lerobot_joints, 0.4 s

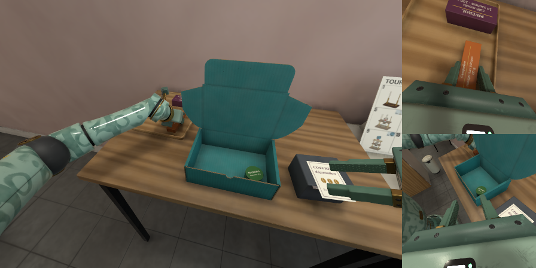R joints 86 84 -66 136 -77 51 -42, 425 -183 196, 28 78 -56, 94 -34 0, 50. L joints 75 39 -66 80 -158 66 25, 734 262 23, 69 -2 -72, -4 -100 0, 39. Torso joints 215. Base. Head 14 42. Camera 203 20 454, 72 18 -67, 24 -97 0
{"right_j1.pos": 85.5, "right_j2.pos": 84.4, "right_j3.pos": -65.9, "right_j4.pos": 135.7, "right_j5.pos": -76.9, "right_j6.pos": 50.6, "right_j7.pos": -41.8, "right_grip.pos": 45, "left_j1.pos": 75.5, "left_j2.pos": 38.6, "left_j3.pos": -65.9, "left_j4.pos": 79.6, "left_j5.pos": -158.4, "left_j6.pos": 65.7, "left_j7.pos": 24.6, "left_grip.pos": 35, "t1.pos": 214.7, "forward.pos": 0.0, "left.pos": 0.0, "turn_left.pos": 0.0, "pan.pos": 14.0, "tilt.pos": 42.1}

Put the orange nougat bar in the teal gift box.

{"right_j1.pos": 85.6, "right_j2.pos": 84.5, "right_j3.pos": -65.9, "right_j4.pos": 135.7, "right_j5.pos": -76.9, "right_j6.pos": 50.5, "right_j7.pos": -41.8, "right_grip.pos": 45, "left_j1.pos": 78.7, "left_j2.pos": 43.2, "left_j3.pos": -65.7, "left_j4.pos": 86.3, "left_j5.pos": -154.8, "left_j6.pos": 70.6, "left_j7.pos": 20.8, "left_grip.pos": 33, "t1.pos": 214.8, "forward.pos": 0.0, "left.pos": 0.1, "turn_left.pos": 0.0, "pan.pos": 14.1, "tilt.pos": 42.2}
